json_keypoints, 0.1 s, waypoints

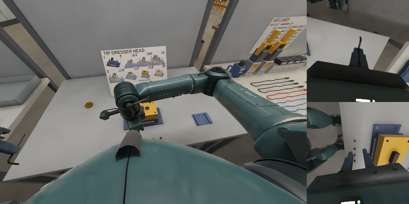R 312 29 984, 0 1 -100, 97 25 1, 30. L 276 423 1048, 0 0 -100, 0 100 0, 4. Base. Head -10 50. Camera 105 -13 1399, 63 -11 -77, -17 -99 0
{"right": {"points": [311.7, 28.0, 1104.5, 288.2, 22.9, 984.3, 336.2, 35.4, 984.6]}, "left": {"points": [276.7, 423.0, 1167.8, 276.3, 434.4, 1047.8, 276.4, 410.6, 1047.9]}, "base": [0.0, 0.0, 0.000], "head": [-0.173, 0.873]}

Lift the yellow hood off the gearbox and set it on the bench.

{"right": {"points": [397.0, 3.1, 1108.8, 372.9, 2.0, 988.7, 422.4, 6.1, 989.0]}, "left": {"points": [277.2, 421.9, 1168.1, 276.5, 432.0, 1048.1, 276.8, 411.7, 1048.1]}, "base": [-0.1, 0.2, 0.000], "head": [-0.175, 0.872]}
